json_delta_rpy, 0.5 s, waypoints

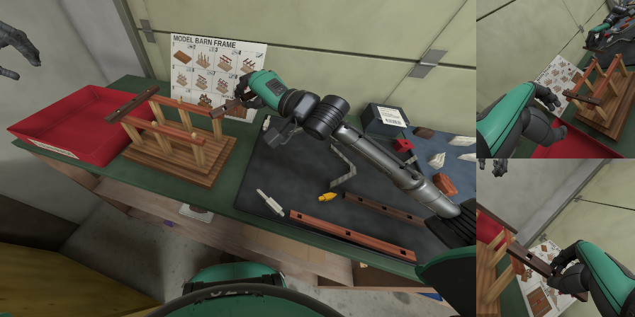R 528 -58 208, 63 36 -69, 53 45 72, 15, tips 14 36 126, 21 66 128, 4 65 127, -10 41 66, -22 39 60. L 537 420 302, 17 -31 -94, -46 81 -35, 36, tips 15 -21 124, 23 -73 126, 6 -73 126, -10 -41 66, -22 -39 59. Base. Camera 136 -7 447, 62 -6 -78, -9 -100 1

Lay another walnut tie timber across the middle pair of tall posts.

{"right": {"position": {"x": 7.0, "y": 137.1, "z": 16.3}, "rotation": {"roll": -18.4, "pitch": 23.4, "yaw": 17.0}, "grip": 0.00, "thumb": {"thumb_x": -1.5, "thumb_y": 21.0, "thumb_z": -7.1}, "index": {"index_x": -0.3, "index_y": -7.4, "index_z": -1.5}, "middle": {"middle_x": 0.0, "middle_y": -12.2, "middle_z": -4.4}, "ring": {"ring_x": 0.0, "ring_y": -0.2, "ring_z": -0.7}, "little": {"little_x": 0.2, "little_y": -0.4, "little_z": 0.5}}, "left": {"position": {"x": 0.2, "y": 0.3, "z": -0.2}, "rotation": {"roll": -0.1, "pitch": 0.0, "yaw": 0.0}, "thumb": {"thumb_x": -0.7, "thumb_y": -0.4, "thumb_z": 0.1}, "index": {"index_x": 0.0, "index_y": 0.1, "index_z": 0.0}, "middle": {"middle_x": 0.0, "middle_y": 0.1, "middle_z": 0.0}, "little": {"little_x": 0.2, "little_y": 0.0, "little_z": 0.1}}, "base": {"forward": -0.1, "left": -0.1, "turn_left": 0.0}}
